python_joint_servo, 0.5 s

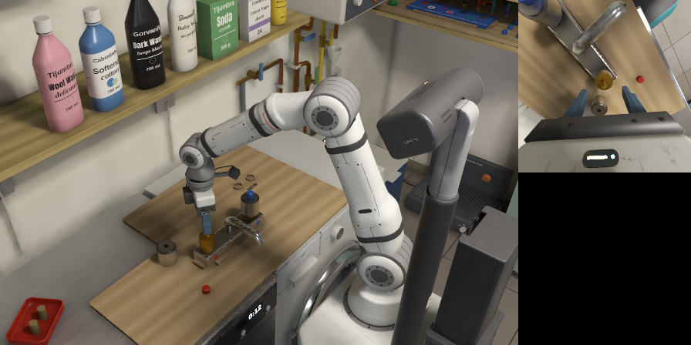R joints -17 18 110 0 53 140, 512 140 153, -1 0 -100, -84 55 1, 64. Torso joints 480. Base. Camera -306 886 1147, 51 -61 -61, -77 -64 0
arm.servo_j([-0.301, 0.309, 1.912, 0.001, 0.929, 2.449])
arm.gripper.move(0.064)
torso.move(0.480)
base.move(0.000, 0.000, 0.000)

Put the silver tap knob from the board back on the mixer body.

arm.servo_j([-0.373, 0.446, 1.758, -0.001, 0.947, 1.540])
arm.gripper.move(0.069)
